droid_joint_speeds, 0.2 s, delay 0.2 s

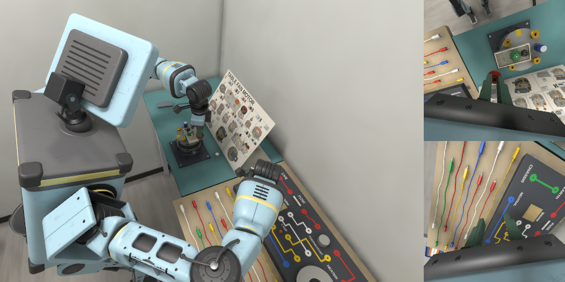R joints 139 58 -118 100 -77 84 -83, 497 -356 1013, -1 -1 -100, 86 52 -1, 42. L joints 124 15 -90 90 101 -92 38, 484 18 1050, 0 -1 -100, 60 80 -1, 12. Torso joints 440. Base. Camera 158 -608 1794, 35 56 -75, 87 -50 3

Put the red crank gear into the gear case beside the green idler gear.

[0.00, 0.01, 0.00, 0.01, 0.00, 0.00, 0.00, 0.62, -0.02, 0.09, 0.02, 0.15, -0.02, -0.02, -0.21, 1.00, 0.000, 0.000, 0.000, 0.00]
